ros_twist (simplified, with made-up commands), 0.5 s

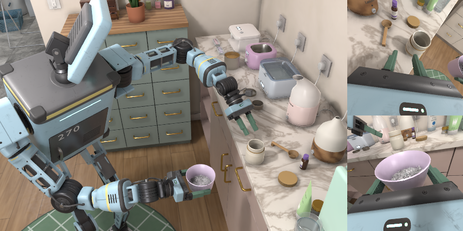R 554 220 859, 43 89 -14, 90 -43 1, 100. L 567 505 939, 76 -17 -63, -17 -98 6, 40. Camera 1103 -377 1792, -60 53 -60, 69 72 -6

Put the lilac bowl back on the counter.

right_twist: {linear: {x: 0.000, y: 0.000, z: 0.000}, angular: {x: 0.00, y: 0.00, z: 0.00}}
right_gripper: {position: 0.094}
left_twist: {linear: {x: -0.053, y: -0.231, z: 0.028}, angular: {x: -0.13, y: 0.08, z: -0.35}}
left_gripper: {position: 0.040}
